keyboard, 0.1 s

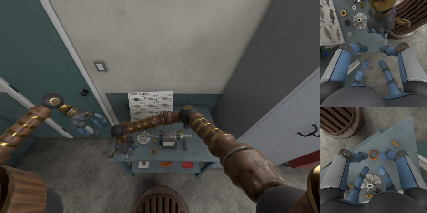R -244 830 324, 0 100 0, -26 0 97, 51, tips 0 -36 179, 36 0 179, 0 35 179, -36 0 179. L -395 611 376, 42 91 0, 50 -23 -83, 52, tips 0 36 179, 36 0 179, 0 -36 179, -36 0 179. Base. Head 0 46. Camera 894, 0 72 69, 100 0 0

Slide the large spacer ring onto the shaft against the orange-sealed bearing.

R> f11 x1 L> x1
